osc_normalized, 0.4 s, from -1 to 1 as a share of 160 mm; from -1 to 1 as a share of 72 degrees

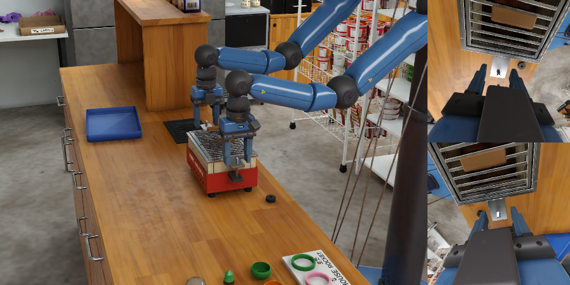R 672 -91 140, 0 0 -100, 100 0 0, 52. L 672 205 140, 0 0 -100, -100 0 0, 52. Base. Camera 1186 1593 839, -28 -87 -40, -95 31 0

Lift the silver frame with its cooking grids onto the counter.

[-0.002, 0.000, -0.034, 0.000, 0.000, 0.000, -0.11, 0.000, 0.003, -0.034, 0.000, 0.000, 0.000, -0.11, 0.000, 0.000, 0.000]
